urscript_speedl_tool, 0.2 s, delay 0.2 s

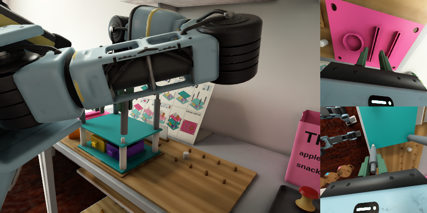R -94 186 597, -1 100 0, 64 1 77, 21. L -287 343 1020, 0 100 0, -77 0 64, 32. Base. Camera 417, 1 29 96, 100 -5 0

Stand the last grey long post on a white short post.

speedl(in_tool([0.001, 0.001, 0.066, 0.00, 0.00, 0.00]), a=5) # right
rq_move(227) # right
speedl(in_tool([0.000, 0.000, 0.000, 0.00, 0.00, 0.00]), a=5) # left
rq_move(181) # left
set_base([0.000, 0.000, 0.00])
